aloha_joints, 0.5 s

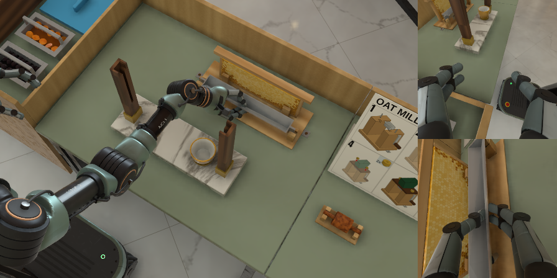R joints 40 -1 42 -45 -53 -149, 732 -358 61, 52 -56 -65, -78 0 -62, 0, tips 0 -9 145, 12 8 147, -12 8 146. L joints -17 39 135 75 -70 42, 363 138 196, 24 -75 -62, -96 -27 -4, 86, tips 0 52 145, 12 -51 147, -12 -50 147. Torso joints 724. Base. Camera 102 -633 1365, 34 21 -92, 54 -84 0
[-0.300, 0.679, 2.353, 1.306, -1.230, 0.737, 0.68, 0.000, 0.052, 0.145, 0.012, -0.051, 0.147, -0.012, -0.050, 0.147, 0.702, -0.017, 0.731, -0.790, -0.930, -2.598, 0.00, 0.000, -0.009, 0.145, 0.012, 0.008, 0.147, -0.012, 0.008, 0.146, 0.724, 0.000, 0.000, 0.000]

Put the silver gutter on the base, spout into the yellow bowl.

[-0.302, 0.683, 2.354, 1.307, -1.226, 0.737, 0.68, 0.000, 0.052, 0.145, 0.012, -0.051, 0.147, -0.012, -0.051, 0.147, 0.664, -0.017, 0.960, -0.709, -1.073, -2.750, 0.00, 0.000, 0.015, 0.130, 0.012, -0.013, 0.136, -0.012, -0.010, 0.136, 0.724, 0.000, 0.000, 0.000]
